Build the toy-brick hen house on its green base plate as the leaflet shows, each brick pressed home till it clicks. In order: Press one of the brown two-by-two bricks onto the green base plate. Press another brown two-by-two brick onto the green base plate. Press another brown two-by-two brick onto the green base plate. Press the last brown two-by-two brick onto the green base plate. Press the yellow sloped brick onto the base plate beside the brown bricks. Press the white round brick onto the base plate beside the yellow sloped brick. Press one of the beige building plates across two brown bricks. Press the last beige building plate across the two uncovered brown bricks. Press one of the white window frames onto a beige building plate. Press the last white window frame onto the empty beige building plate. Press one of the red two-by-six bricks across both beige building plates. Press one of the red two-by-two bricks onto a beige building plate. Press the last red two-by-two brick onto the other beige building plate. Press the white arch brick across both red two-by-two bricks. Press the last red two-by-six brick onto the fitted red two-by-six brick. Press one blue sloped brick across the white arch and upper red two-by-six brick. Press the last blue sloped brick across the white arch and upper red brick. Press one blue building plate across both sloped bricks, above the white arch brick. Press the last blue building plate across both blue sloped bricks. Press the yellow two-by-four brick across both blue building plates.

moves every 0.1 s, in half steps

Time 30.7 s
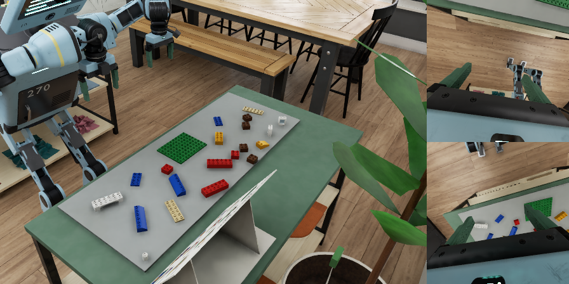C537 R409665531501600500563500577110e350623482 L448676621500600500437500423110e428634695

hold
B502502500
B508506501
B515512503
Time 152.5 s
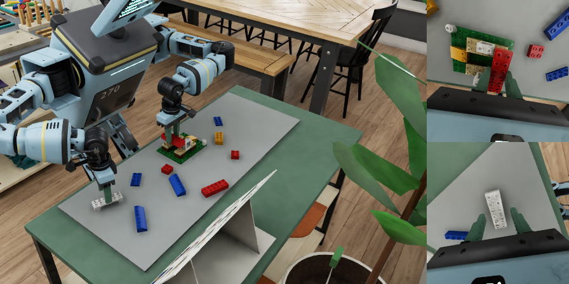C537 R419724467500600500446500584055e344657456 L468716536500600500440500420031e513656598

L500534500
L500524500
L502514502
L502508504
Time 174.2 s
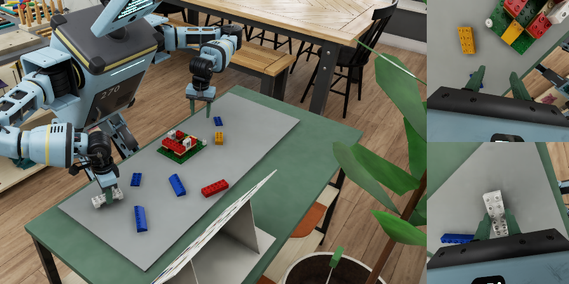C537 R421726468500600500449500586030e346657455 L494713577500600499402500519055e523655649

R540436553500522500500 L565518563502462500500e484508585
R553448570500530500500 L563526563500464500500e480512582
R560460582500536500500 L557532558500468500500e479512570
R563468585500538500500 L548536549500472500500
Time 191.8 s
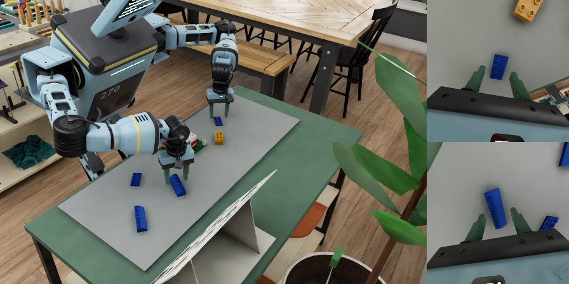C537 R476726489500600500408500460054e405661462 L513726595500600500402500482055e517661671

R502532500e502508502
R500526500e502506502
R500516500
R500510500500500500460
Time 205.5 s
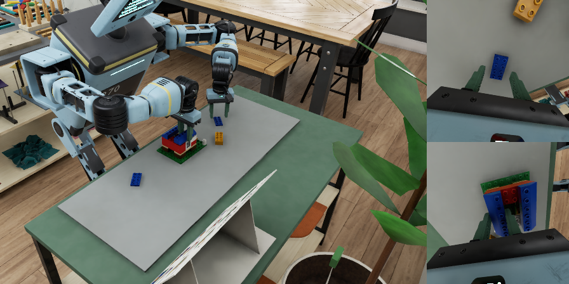C537 R480714537500600500421500561031e429654480 L513726595500600500402500482055e517661671

R498528500
R498538500
R498536500
R498532500
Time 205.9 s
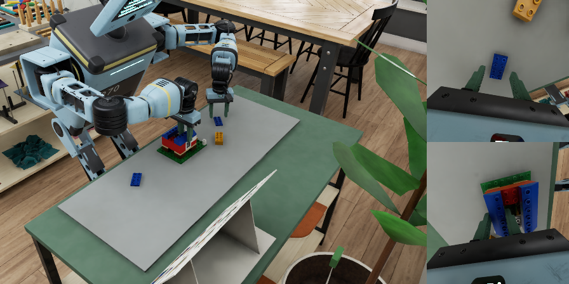C537 R480715537501600500421501561031e428654480 L512726595500600500402500482055e517661671

R498522500
R498512500
R498510500
hold
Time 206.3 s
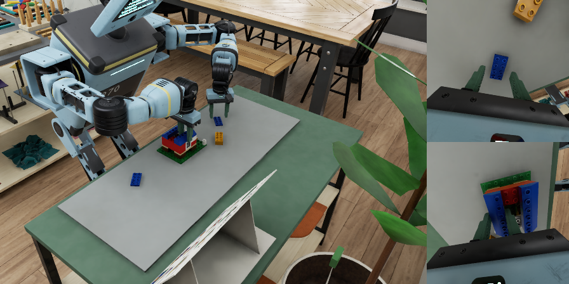C537 R480715537501600500421501561031e428655480 L513726595500600500402500482055e517661671

hold
hold
R498510500500500502513 L500506500
L500514500
L498520500
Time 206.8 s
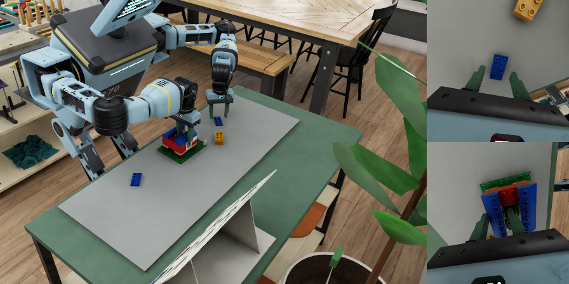C537 R480715537501600500421501561044e428655480 L513727595500600500402500482055e517661671

R502504500 L498524500500500500486
R502488500 L498520500
R500474500 L500514500
R500456500 L500510500
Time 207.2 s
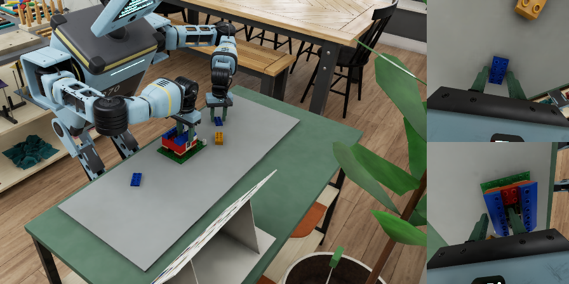C537 R480714537500600500421500561044e429654480 L512732595500600500402500482041e517663671

R498444496500498500511 L500506500500500500460
R487454485500494500500e483470485
R470472470500486500500e470478472
R450490452500478502500e450494454 L500502500
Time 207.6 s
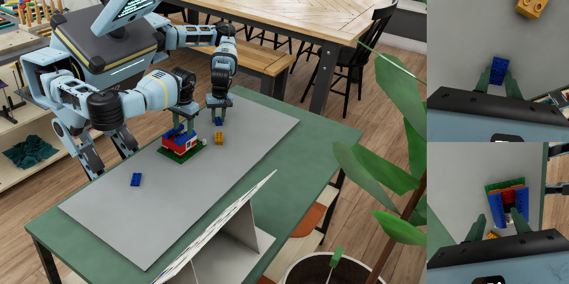C537 R477704534500600500418500557055e425648477 L512732595500600500402500482031e517663671

R435500435500470502500e431502441
R426506425500466500500
R424510424500464500500 L500500500
R422516424500464500500 L500488500
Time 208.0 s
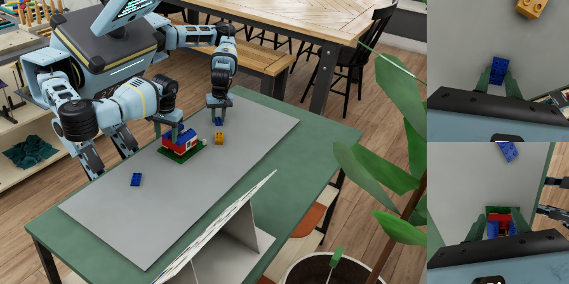C537 R462705519500600500406500535055e408650464 L512732595500600500402500482031e517663671

R424520424500464500500 L500472498
R426530425500466500500e395514460 L493446490500496500500
R428542429500468502500 L487426481502490500500
R439554440498472500500 L473420462502482500500
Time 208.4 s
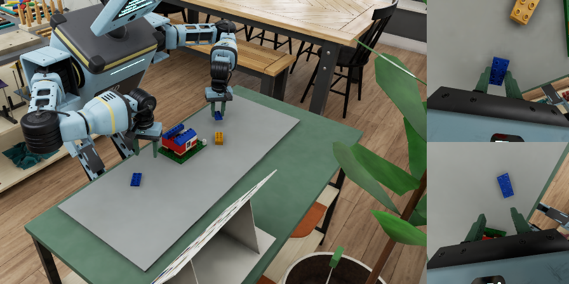C537 R446711503500600501401500510055e385654455 L511722593500600500402500479031e517659670

R452562455498478500500 L460426445500476500500
R472558472500486500500 L451438430500470500500e524468416
R485548485500492502500 L444454424500466500500
R496532494 L440468418500462500500
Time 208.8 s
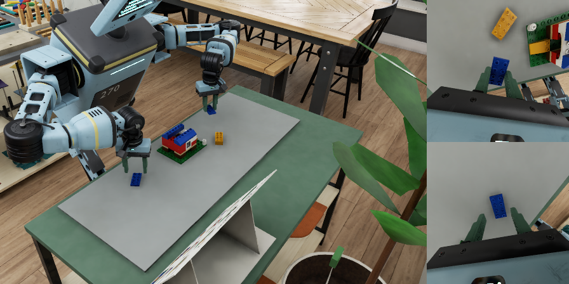C537 R439724496500600500400500498055e376660453 L501708580500600500409501458031e522653653

R500520498 L437478417500460500500
L437484415498462500500e502484392
R500502500 L439490416498462500500e494484396
L444496422500464500500e489490403
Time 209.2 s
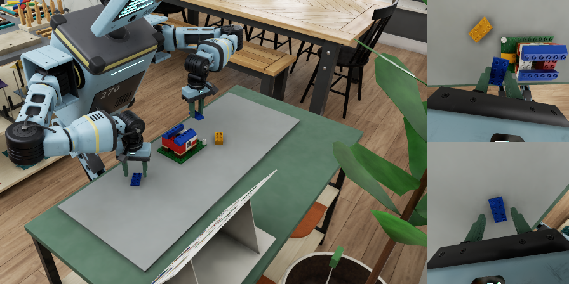C537 R439726496499600500400499498055e376661453 L488704561500600501425501434031e523650630

L449498430498468500500e483492413
L462506449498476500500
L475512466498484500500
L487514483500492500500
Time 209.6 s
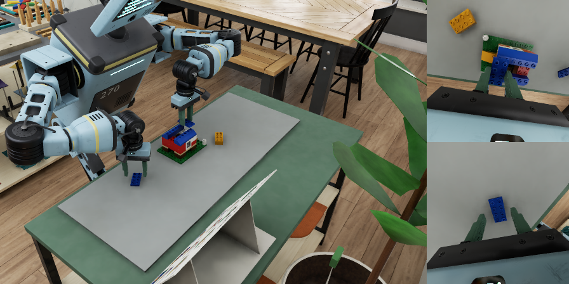C537 R439726496500600500400500498055e376661453 L479705550500600500438500421031e520650615

L495512492500496500500
L500508498
L500504500
hold
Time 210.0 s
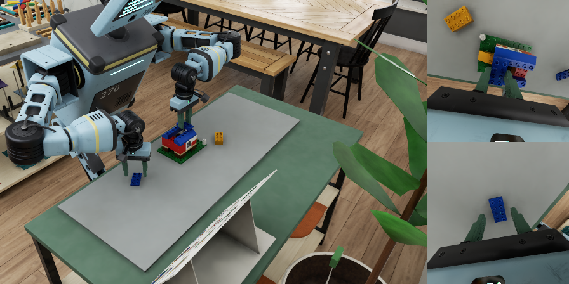C537 R439726496500600500400500498055e376661453 L478707549500600500440500420031e520651613

hold
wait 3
L498504500
L498508502
L498510502
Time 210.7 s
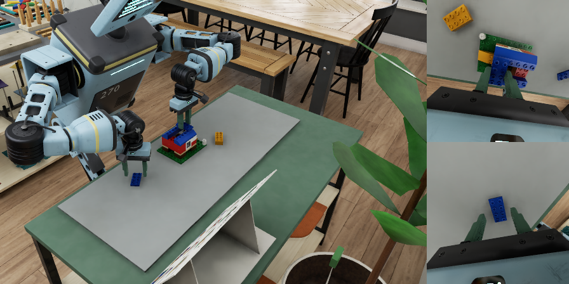C537 R439726496500600500400500498055e376661453 L478708549500600500439500420031e520651613

L500508500
L500514500
L500520500
L500528500
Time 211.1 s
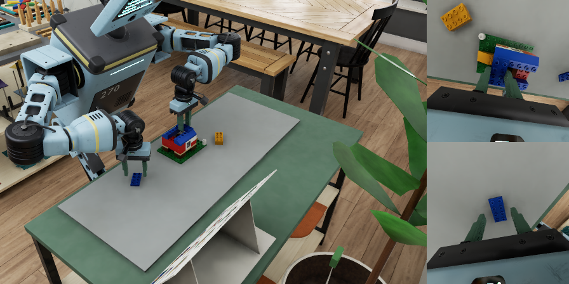C537 R439726496500600500400500498055e376661453 L478710549500600500440500420031e520652614

L500534500500500502500
L500536500
R502502498 L500530500
L500518500
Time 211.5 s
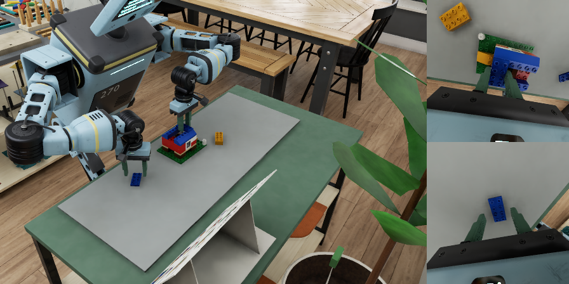C537 R439726496500600500400500498055e376661453 L478711549500600499440500420031e520653614

L500508500
L500506500
hold
L500504500
hold
L500504500500500500513
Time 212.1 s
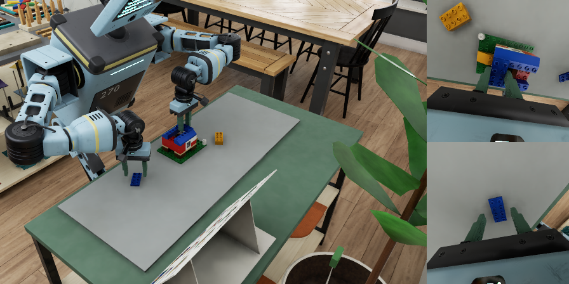C537 R439726496500600500400500498055e376661453 L478711549500600499440500420031e520653614

R500506500
R498512500
R498520502
R498522502500502500486 L500498500
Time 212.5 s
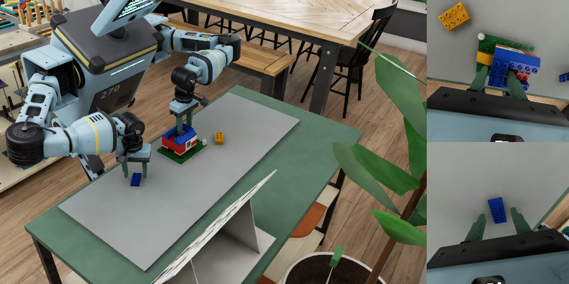C537 R439729496500600500400500498055e376662453 L478711549500600499440500420044e520653614

R500520500e502502500 L500490500
R500516500 L500478500
R500510500 L504462502502498500500
R500506500500500500460 L510452505502494502540
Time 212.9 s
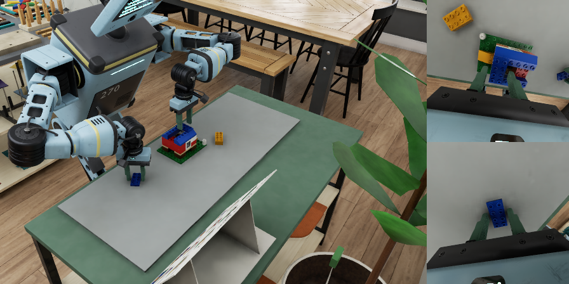C537 R438732496500600500400500499041e376663453 L478707549500600500440500420044e520651614

L531456514500486500540
L552468524500478500536e509478545
L567478533500470500500
L575488538500464500500
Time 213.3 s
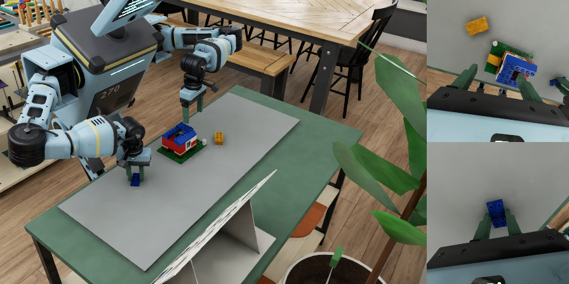C537 R439732496500600500400500499031e376663453 L488699554500600500453500412087e522647623

L581494540500464500500
R500500500 L581498540500464500500
R500490500 L581502538500462500500
R500478502500498500500 L577504538502464498500e502502554
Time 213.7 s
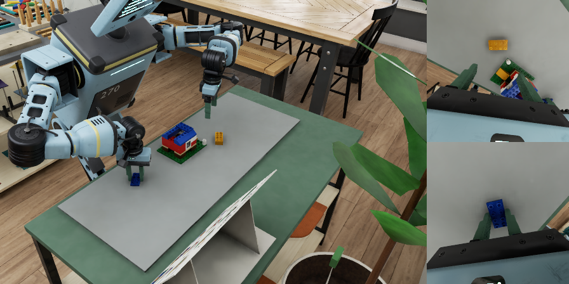C537 R439731496500600500400500499031e376663453 L505698562499600499479499402087e523648637

R502456504500496500500e500482498 L569508535502468498500e497502544
R507438510500492500500e508468499 L556510528500474500500e497504534
R522422524500484500500e528458502 L539510517500484500500
R533424542500474500500e553464508 L521514510502492500500
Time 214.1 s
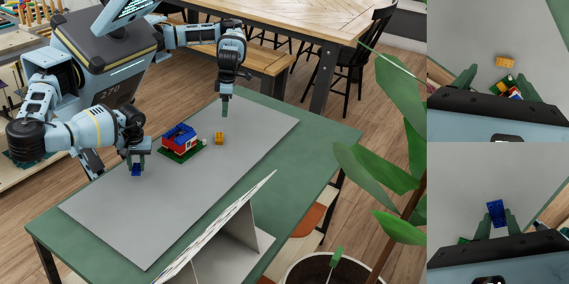C537 R440719499500600500400500492031e379657454 L518700568500600500498500400087e523649645

R546430555500464500500e575466516 L510508503500496498500
R551446566502456500500e586470524
R556462574502450500500
R560472578500450500500
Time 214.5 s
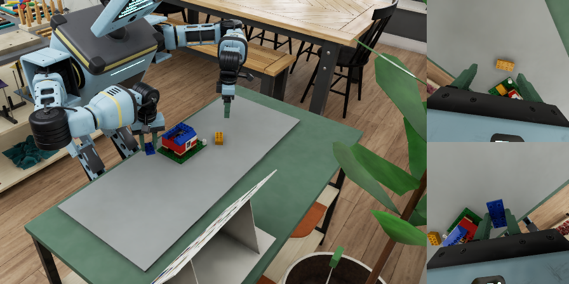C537 R449708510500600500406500466031e396651458 L519701569500600500500500400087e523649646

R564482579500448500500
R562488580502448500500
R553494570502454498500e574494549
R544500557500464498500
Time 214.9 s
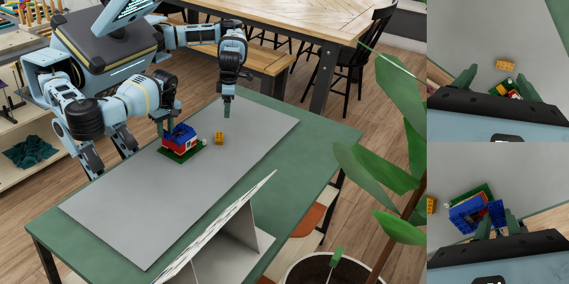C537 R464704529499600500428500431031e416650469 L519701569500600500500500400087e523649646

R531506540500474498500
R520514527502482500500
R511514513502490500500
R504512506
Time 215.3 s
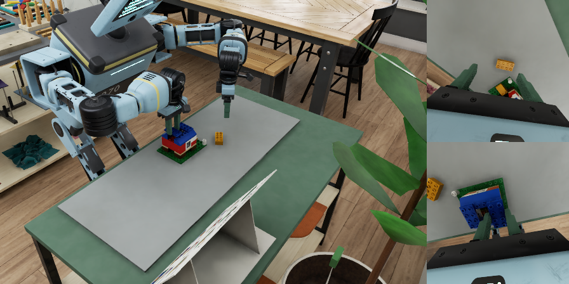C537 R469706535500600500439500421031e422651474 L519701569500600500500500400087e523649646

hold
R500502500
hold
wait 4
R500504500
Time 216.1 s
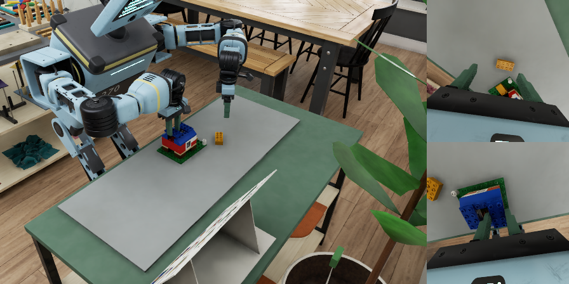C537 R469707536500600500439500421031e422652474 L519701569500600500500500400087e523649646

R500508500498500500500
R500510502
R500510502
R500514500
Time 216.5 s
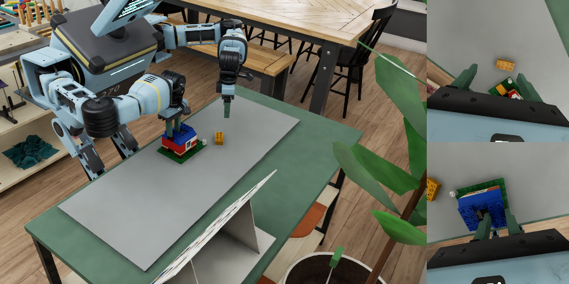C537 R469709536500600499439499421031e423652475 L519701569500600500500500400087e523649646

R500520500
R500528500
R500532500 L500500500
R498534500
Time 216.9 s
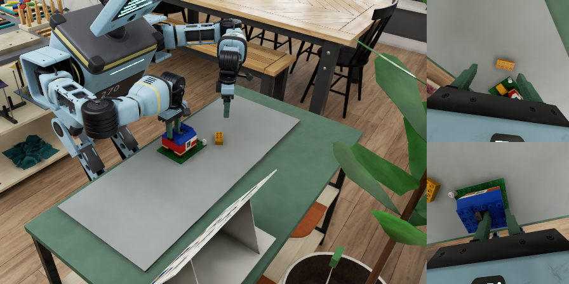C537 R469710536501600499439500421031e423654475 L519701569501600500500500400087e523649646

R498530500
R498520500
R498508500
R498506500 L502500500
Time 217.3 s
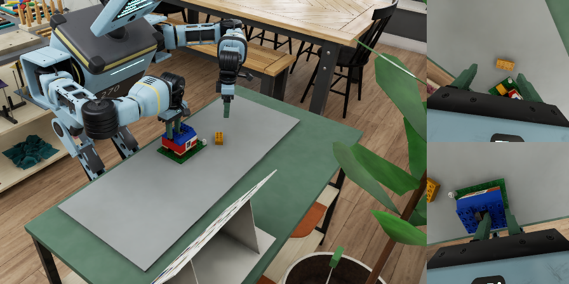C537 R469710536501600499439500421031e423654474 L519701569500600500500500400087e523649646

hold
hold
R500506500502500502513
hold
hold
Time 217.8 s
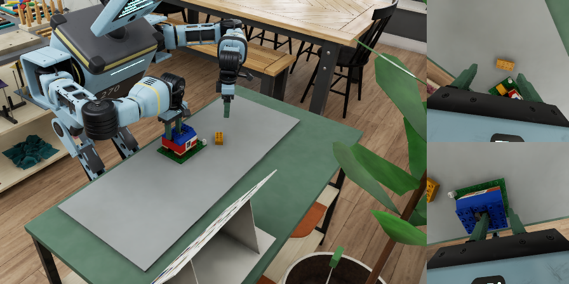C537 R469711536500600500439500421044e423654474 L519701569500600500500500400087e523649646

hold
hold
hold
R500494500
R500484500
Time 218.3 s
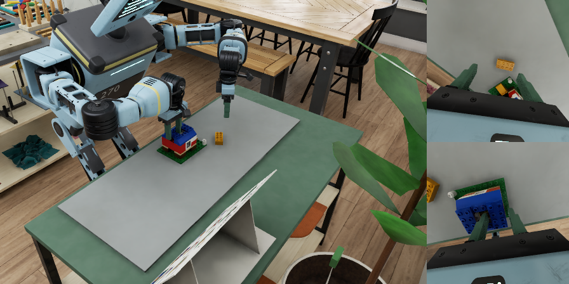C537 R469711536500600500439500421044e423654474 L519701569500600500500500400087e523649646

R498468498e498474500 L498500496
R496452494 L491500487
R486448479500500500540 L482512475
R471458458500500500540 L473534466
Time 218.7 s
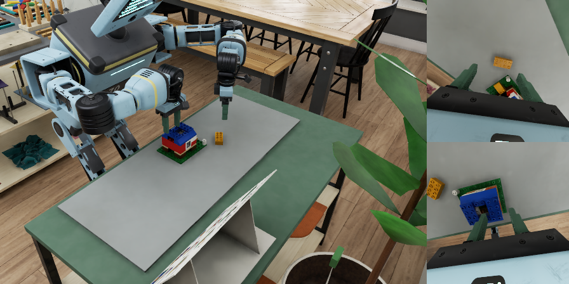C537 R467701533500600500439500421055e420648473 L516703565500600500500500400087e523650643

R455472437500500500540 L475558468
R444484422500500500540 L482576475
R439492414500500500534e406498447 L489576487
R437500415e398498452 L496562494
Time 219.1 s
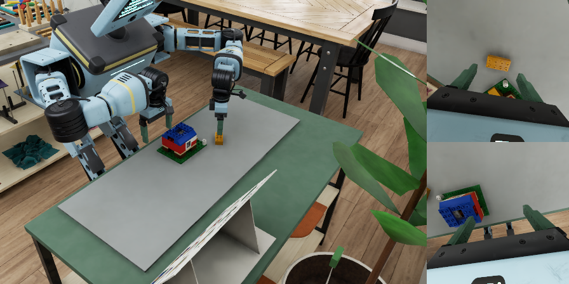C537 R455697516501600500439501421110e404648462 L513718561500600500500500400087e524657637

R442504420e405508461 L498542498
R449508432e418512472 L500526500e500510498
R462512449498500502500 L500516500e500502500
R478512470
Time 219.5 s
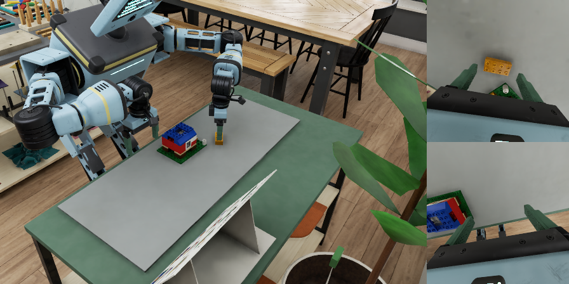C537 R445699503500600500439500421110e386649455 L513723561501600500500500400087e524659636

R489514485
hold
hold
hold
L500508502
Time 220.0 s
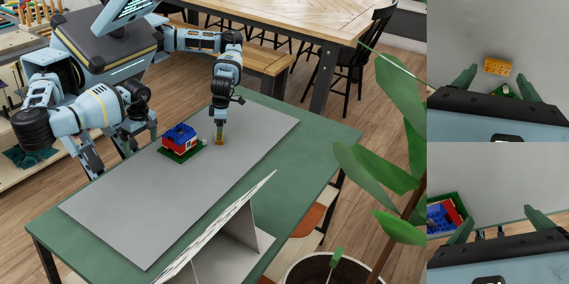C537 R444700502500600500439500421110e383650455 L513723561500600500500500400087e524659636

L500516502
L500524502
L502526500500500500486
L502526500
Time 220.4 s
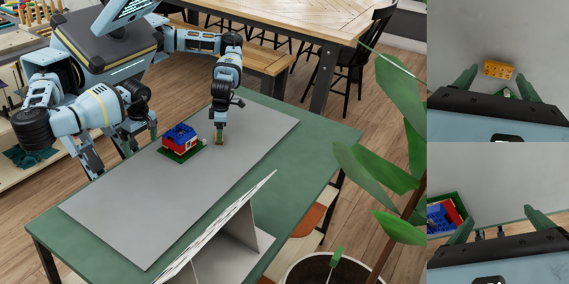C537 R444700502500600500439500421110e384650455 L513728561500600500500500400077e523661636

L500520500
L500512500
L500506500500500500460
L500504500500500500460
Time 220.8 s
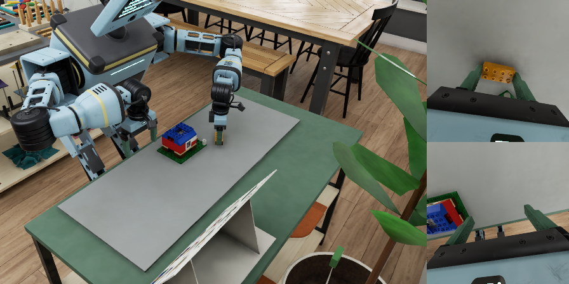C537 R444700502500600500439500421110e384650455 L513731561500600500500500400066e523663636

L500502500500500500490
L500502500500500500490
L500500500500500500490
L500490500
L498474500
L496450498500506500500
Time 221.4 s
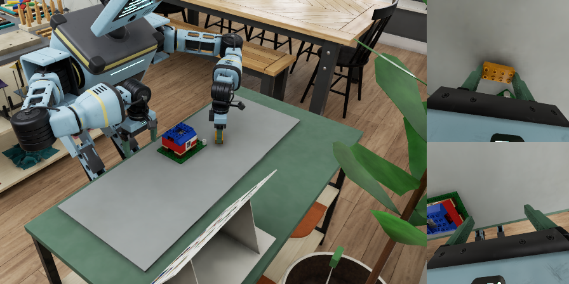C537 R444700502500600500439500421110e384650455 L513728561500600500500500400063e523662636

L490430495500516500500e502462500
L481422489500530502500e501458492
L473428486500544502500e499464484
L467442484500554500500e496472478
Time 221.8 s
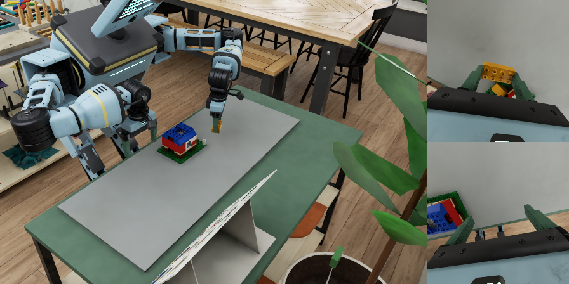C537 R444700502500600500439500421110e384650455 L509713559500600500479500402063e524654635

L465454483500558500500
L461468483502560500500
L461474483500562500500
L460478481500564500500
